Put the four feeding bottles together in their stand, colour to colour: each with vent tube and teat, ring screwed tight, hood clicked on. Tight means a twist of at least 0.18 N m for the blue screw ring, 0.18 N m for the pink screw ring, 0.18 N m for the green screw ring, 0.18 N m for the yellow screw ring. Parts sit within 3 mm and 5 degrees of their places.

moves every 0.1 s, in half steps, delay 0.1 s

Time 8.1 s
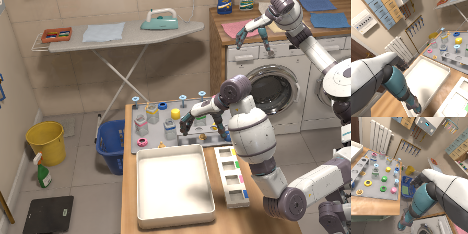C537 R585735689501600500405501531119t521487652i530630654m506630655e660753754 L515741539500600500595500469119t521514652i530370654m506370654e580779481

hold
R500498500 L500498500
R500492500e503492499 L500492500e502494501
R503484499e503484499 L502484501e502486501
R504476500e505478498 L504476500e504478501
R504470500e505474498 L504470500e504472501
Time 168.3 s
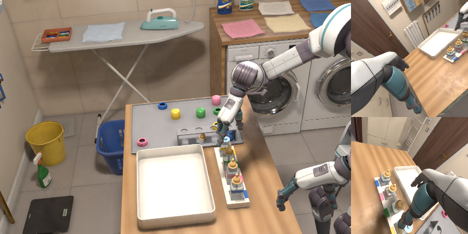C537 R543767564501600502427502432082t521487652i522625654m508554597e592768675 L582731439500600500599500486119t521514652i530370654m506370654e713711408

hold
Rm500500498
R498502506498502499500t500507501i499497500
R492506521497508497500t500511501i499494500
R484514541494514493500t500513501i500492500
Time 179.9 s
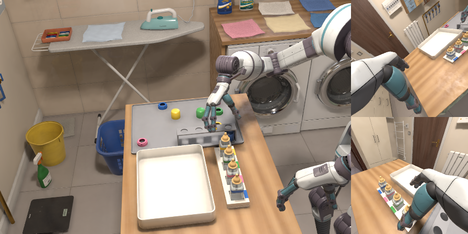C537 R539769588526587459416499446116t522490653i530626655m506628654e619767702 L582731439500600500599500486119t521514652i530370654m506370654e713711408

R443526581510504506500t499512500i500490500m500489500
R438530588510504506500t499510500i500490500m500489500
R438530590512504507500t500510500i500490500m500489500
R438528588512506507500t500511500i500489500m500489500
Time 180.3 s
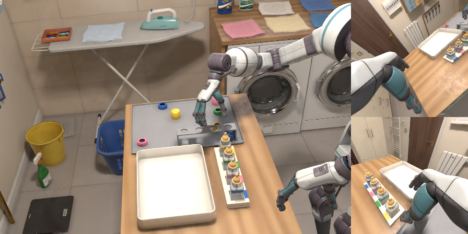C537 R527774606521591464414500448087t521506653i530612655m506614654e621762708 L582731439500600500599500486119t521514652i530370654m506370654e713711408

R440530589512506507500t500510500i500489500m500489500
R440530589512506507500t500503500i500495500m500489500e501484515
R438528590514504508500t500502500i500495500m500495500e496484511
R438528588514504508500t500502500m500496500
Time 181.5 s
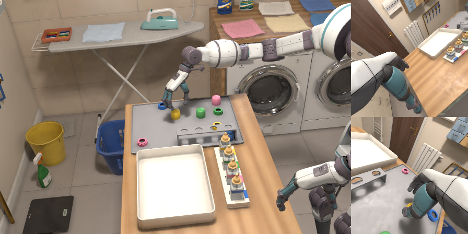C537 R487794663507599487409501457059t521518653i530598654m506598654e614751712 L582731439500600500599500486119t521514652i530370654m506370654e713711408

R438530588515504506500
R438530588514504508500
R441530582512506507500
R454534564510504506500
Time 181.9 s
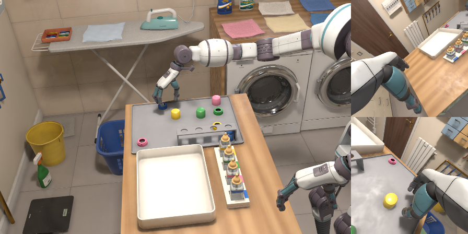C537 R474800682503600496408501460060t521518653i530598654m506598654e606750709 L582731439500600500599500486119t521514652i530370654m506370654e713711408

R470538540507502503500
R487526518506502502500
hold
R501500498
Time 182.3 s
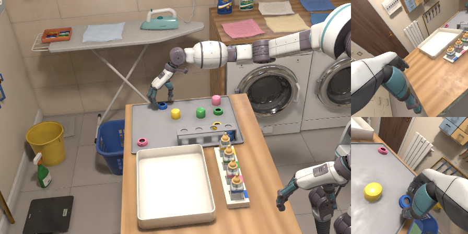C537 R468806690501600500408501462060t521518653i530598654m506598654e603750706 L582731439500600500599500486119t521514652i530370654m506370654e713711408

hold
hold
hold
hold
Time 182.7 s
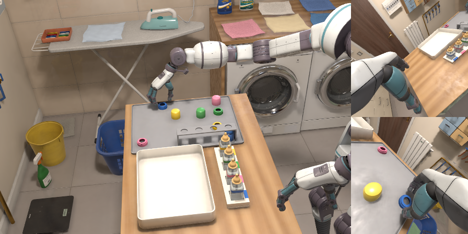C537 R469806690501600501408501462060t521518653i530598654m506598654e603750706 L582731439500600500599500486119t521514652i530370654m506370654e713711408

R499500497
hold
hold
hold
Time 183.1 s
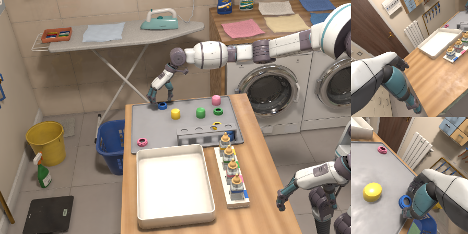C537 R468806690501600501408501462060t521518653i530598654m506598654e603750706 L582731439500600500599500486119t521514652i530370654m506370654e713711408

R500512500
R500524500499498502500
R500532500
R498526499
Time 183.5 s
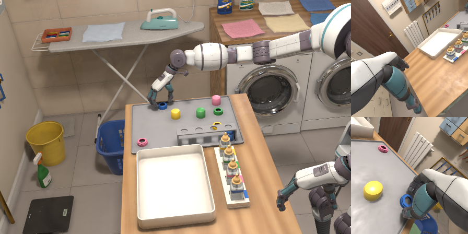C537 R469810690500600501408500461060t521518653i530598654m506598654e603752705 L582731439500600500599500486119t521514652i530370654m506370654e713711408

R498516499
R500508500
hold
Rt500502500i500498500m500499500
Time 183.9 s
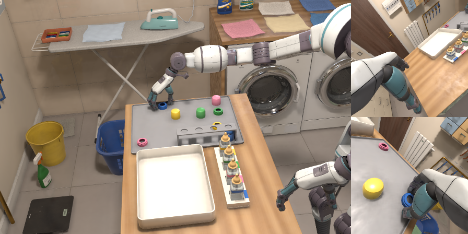C537 R468813690500600501408500461060t521518653i530598654m506598654e603753704 L582731439500600500599500486119t521514652i530370654m506370654e713711408

Rt500506500i500495500m500495500
Rt500509500i500492500m500492500
Rt500511500i500490500m500490500
Rt500510500i500490500m500489500
Rt500502500i500498500m500501500
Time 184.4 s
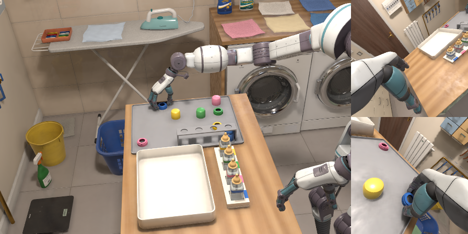C537 R468813690500600501408500461045t521525654i530591655m506590654e603753704 L582731439500600500599500486119t521514652i530370654m506370654e713711408

Rt501509498i500495499m500501499
Rt501516496i500492497m500500498
R500498500i500490498m500497499
R500482500t501517496i500486497m500493499
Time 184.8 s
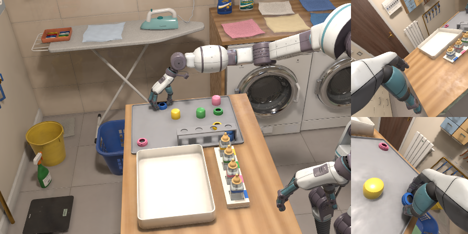C537 R468813690500600501408500461043t521527653i530591654m506591654e603753704 L582731439500600500599500486119t521514652i530370654m506370654e713711408

R500464500t502516497
R499456502
R502462501t502517497
R500478500498500499500
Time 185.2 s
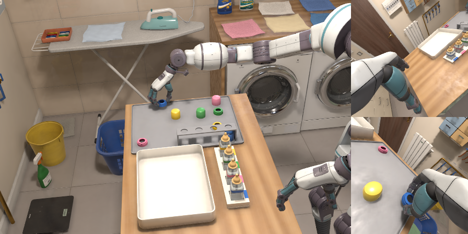C537 R468806690500600501408500461042t522527653i530590654m506589654e604750706 L582730439500600500599500486119t521514652i530370654m506370654e713711408

hold
hold
hold
R510488480500496500500
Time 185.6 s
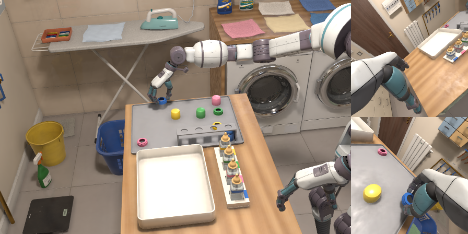C537 R468804690500600500408500461042t521527653i530590654m506589654e603750706 L582731439500600500599500486119t521514652i530370654m506370654e713711408

R520474458500490500500
R532464433500482500500
R540462417501478498500
R545466406501474498500
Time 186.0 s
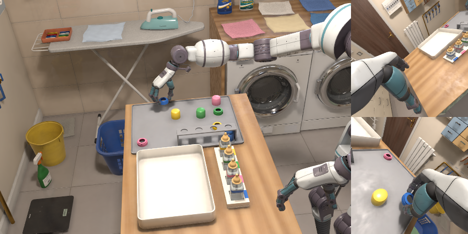C537 R473798680500600500412500453042t521527653i530590654m506589654e606749709 L582730439500600500599500486119t521514652i530370654m506370654e713711408

R544472403500474500500
R545476399498472499500
R545478399499472497500
R548480398499472497500
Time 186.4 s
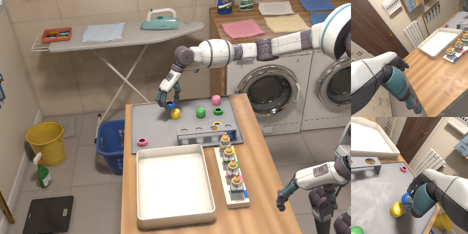C537 R483792659500600501423500437042t521527653i530590654m506589654e608750709 L582731439500600500599500486119t521514652i530370654m506370654e713711408

R546480398499472497500
R546480398496472499500
R545480399496472499500
R547480400499472497500
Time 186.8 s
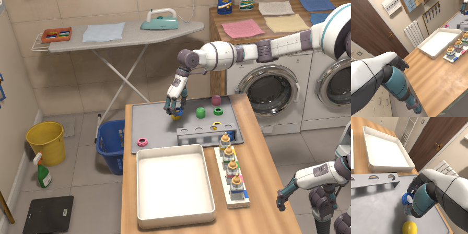C537 R492788638500600501437500423042t521527653i530590654m506589654e606752707 L582731439500600500599500486119t521514652i530370654m506370654e713711408

R546480398499472497500
R546480398498472499500
R545482399498472499500
R545480399498474499500
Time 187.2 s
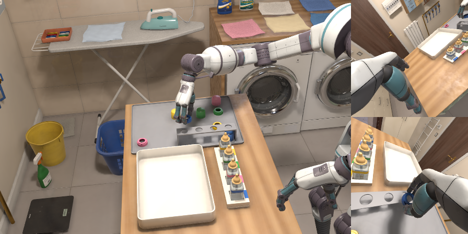C537 R502784617500600501454501411042t521527653i530590654m506589654e601754701 L582731439500600500599500486119t521514652i530370654m506370654e713711408

R545480399498474499500
R546478402498472499500
R547480400500472500500e467520447
R544480401500474500500e466522442
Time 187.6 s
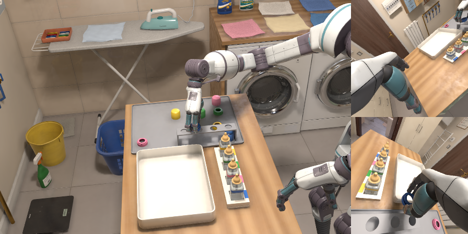C537 R512779596500600501472500404042t521527653i530590654m506589654e594757692 L582731439500600500599500486119t521514652i530370654m506370654e713711408

R545480399498474499500
R544478401498474499500
R547478400498474499500
R546478402500474500500
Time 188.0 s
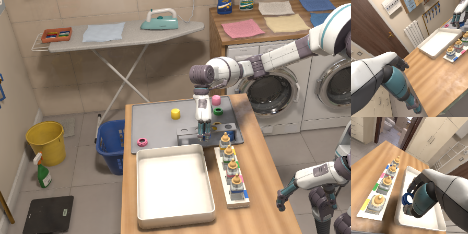C537 R521775575499600500491500400042t521527653i530590654m506589654e587761678 L582731439500600500599500486119t521514652i530370654m506370654e713711408

R546480402500472500500
R546480402500472500500
R547484400498474499500
R545486399498474499500
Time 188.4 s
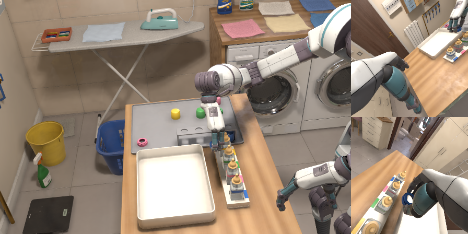C537 R531771554499600500511501401042t521527653i530590654m506589654e579762663 L582731439500600500599500486119t521514652i530370654m506370654e713711408

R545492399498474499500
R545500399500474500500
R544512403500474500500
R536534422500478500500e500518432
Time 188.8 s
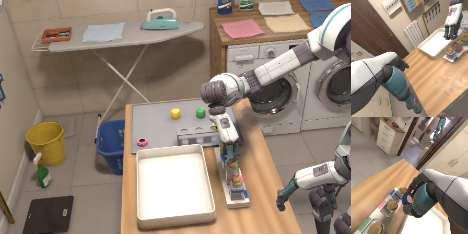C537 R541770532499600500530500404042t521527653i530590654m506589654e574763644 L582731439500600500599500486119t521514652i530370654m506370654e713711408

R525556445498484499500
R515562472
R503552493
R500528500
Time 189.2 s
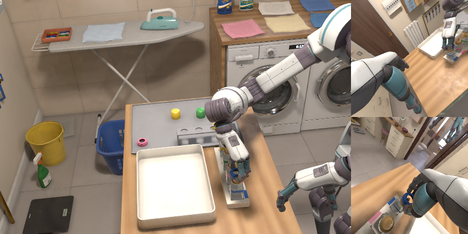C537 R545781522499600500539500408042t521527653i530590654m506589654e576767638 L582731439500600500599500486119t521514652i530370654m506370654e713711408

hold
R500500500
hold
hold
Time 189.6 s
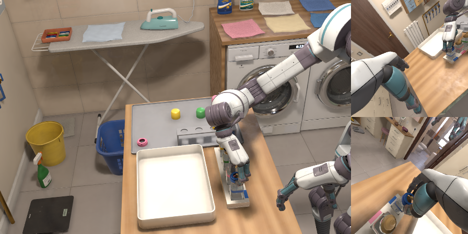C537 R545783522499600499539500408042t521527653i530590654m506589654e577768639 L582731439500600500599500486119t521514652i530370654m506370654e713711408

hold
hold
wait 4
R503500499
R505502498502500501500
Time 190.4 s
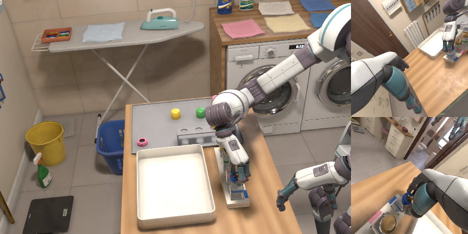C537 R545783522499600499538499408042t521527653i530590654m506589654e577768639 L582731439500600500599500486119t521514652i530370654m506370654e713711408

hold
hold
hold
R501508498
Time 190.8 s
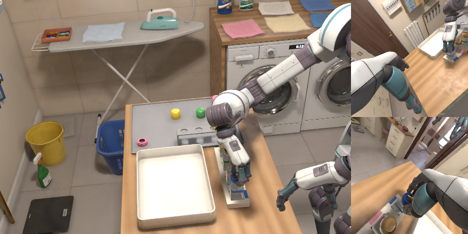C537 R546783522499600500538500408042t521527653i530590654m506589654e577768639 L582731439500600500599500486119t521514652i530370654m506370654e713711408

R499516497
R500522500
R500518500
R500516500
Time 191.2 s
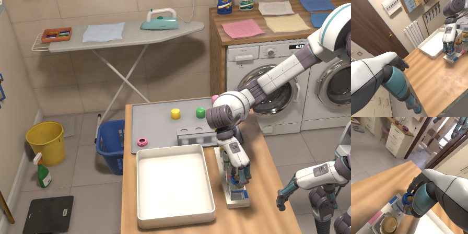C537 R546787522499600500539500408042t522527653i530590654m506589654e578769639 L582731439500600500599500486119t521514652i530370654m506370654e713711408

R498508499
hold
hold
R500504500500540500500
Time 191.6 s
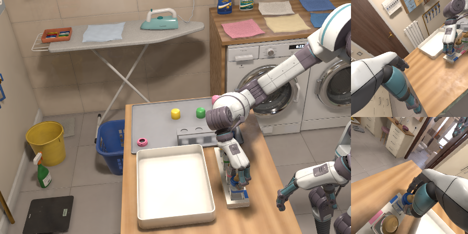C537 R546787522499600500538500408042t522526653i531590654m506589654e578769639 L582731439500600500599500486119t521514652i530370654m506370654e713711408

R499504502500582500500e545540532
R501504503498602499500
R502504501500602500500
R501502498499602502500t503518497i498487498m501495499e558552484
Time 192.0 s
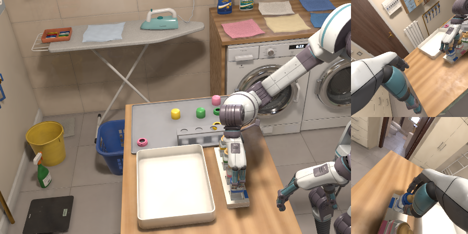C537 R546787522500600500484500401042t521527653i531590654m506589654e585775643 L582731439500600500599500486119t521514652i530370654m506370654e713711408

R500502496499604502500
R501504496499604502500
R501504498501604503500
R501504498504602501500
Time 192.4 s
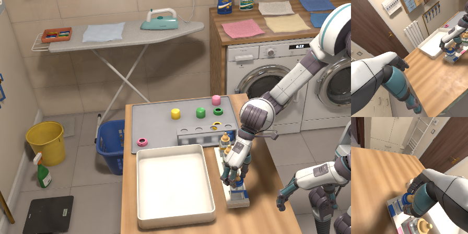C537 R546787521501600499416500446042t522527653i529590655m506589654e599788631 L582731439500600500599500486119t521514652i530370654m506370654e713711408

R499504497504596501500e510508418
R501504498504562501500e487492456
hold
R500504500504504501500
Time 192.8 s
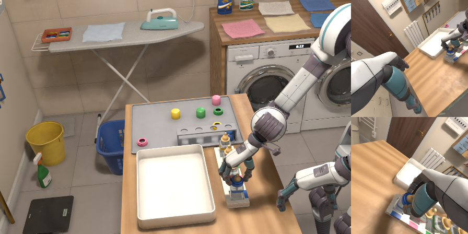C537 R546787521501600500401501489042t522527653i529590655m506589654e600789620 L582731439500600500599500486119t521514652i530370654m506370654e713711408

hold
hold
Rt501513498i500490498m500496499
Rt500504499i500497499m500499499
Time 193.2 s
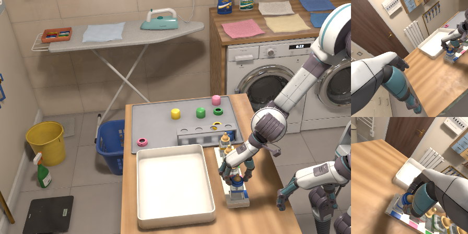C537 R546787521500600500401500489042t522527653i529590655m506589654e600789620 L582731439500600500599500486119t521514652i530370654m506370654e713711408

Rt500499500i500501500m500501500
hold
Rt500499500i500501500m500501500
Ri500501500m500501500
Rt500497500i500503500m500503500
Rt500495500i500505500m500506500
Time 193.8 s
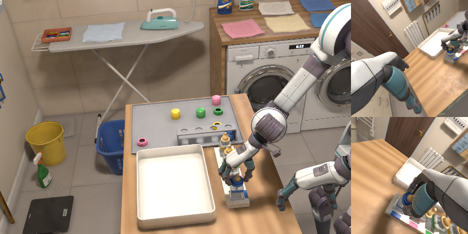C537 R546788521500600501401500489047t522524653i529593655m506591654e600789620 L582731439500600500599500486119t521514652i530370654m506370654e713711408

Ri500503500m500504500
Rt500498500i500501500
R499498502500494500500t500499500m500501500
R499490502498454499500t500499500i500501500m500502500
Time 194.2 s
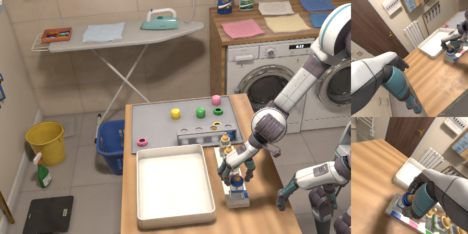C537 R546788521500600501401500489055t522520653i529596655m506595654e600789621 L582730439500600500599500486119t521514652i530370654m506370654e713711408

R499484502499412497500
R500482504499390497500e451458601
R500488504499386497500
R498494506497388497500
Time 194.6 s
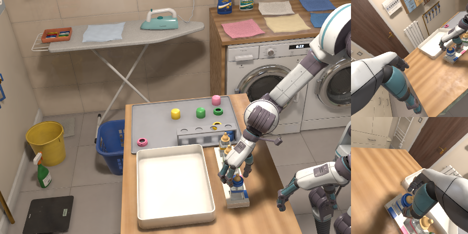C537 R546785521500600502426502433057t522519653i529597655m506597654e590781638 L582730439499600500599501486119t521514652i530370654m506370654e713711408

R499498504497390497500
R499500502497390497500
R500500500497390497500e450450496
R501498498498392495500
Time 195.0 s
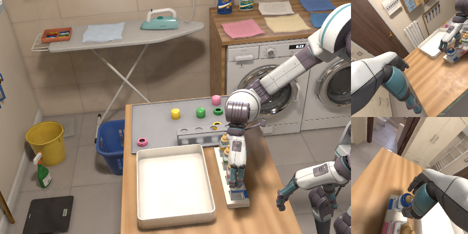C537 R546785522498600503497502400057t522519653i529597655m506597654e579769644 L582730439500600500599500486119t521514652i530370654m506370654e713711408

R499498497500392496500
R499502497500390496500
R499508497501386496500
R499510497501386496500
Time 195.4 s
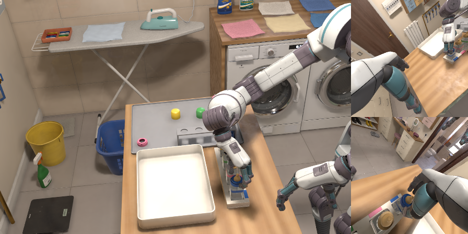C537 R546785522499600500570501428057t522519653i529597655m506597654e569759631 L582731439500600500599500486119t521514652i530370654m506370654e713711408

R497512497503390497500t500501500i500499500
R499510497503418499500t500504500i500496500m500496500e471452431
R501504498503460499500t500508500i500493500m500493500e482470468
Rt500510500i500490500m500490500
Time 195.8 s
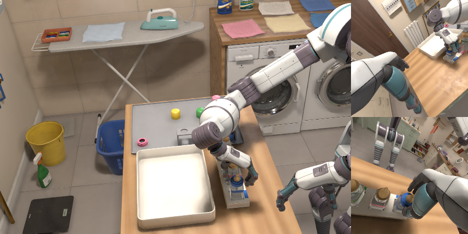C537 R546788521499600500599501487053t522521653i529595655m506595654e563751618 L582731439500600500599500486119t521514652i530370654m506370654e713711408

Rt500510500i500493500m500489500
R499500502t500503499i500497499m500501499
Rt501510498i500494498m500502499
Rt502517496i500490497m500500498
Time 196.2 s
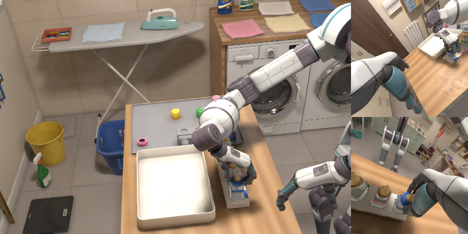C537 R546787522500600500599500488044t521525654i530591655m506588655e563750618 L582730439500600500599500486119t521514652i530370654m506370654e713711408

Rt502516497i500489498
R500500500500528500500t502517497i500486498m500495499e493492534
R502500501499574502500e502506578
R500502504499604502500
